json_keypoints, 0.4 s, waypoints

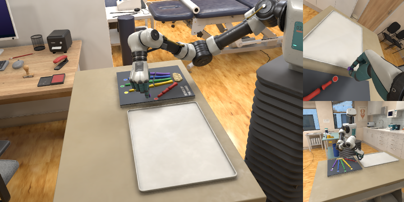R 538 -395 866, -8 5 -100, 71 71 -2, 0, tips 15 36 124, 16 55 126, 7 45 63, -10 43 56, -22 42 51. Base. Camera 1148 429 1458, -52 -68 -52, -77 63 -6
{"arm": {"points": [547.9, -401.3, 985.8, 531.0, -402.2, 866.6, 545.2, -388.1, 866.2], "thumb": [15.2, 35.7, 124.2], "index": [16.4, 55.0, 125.9], "middle": [6.6, 44.7, 62.6], "ring": [-10.0, 43.4, 55.7], "little": [-21.9, 41.9, 51.1]}, "base": [0.0, 0.0, 0.000]}

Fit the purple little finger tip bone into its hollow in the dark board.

{"arm": {"points": [464.2, -555.2, 985.4, 449.9, -557.1, 865.9, 465.3, -544.4, 865.5], "thumb": [16.1, 46.6, 120.8], "index": [18.2, 43.6, 121.6], "middle": [6.6, 44.6, 62.5], "ring": [-10.3, 42.8, 55.6], "little": [-21.6, 41.9, 51.2]}}
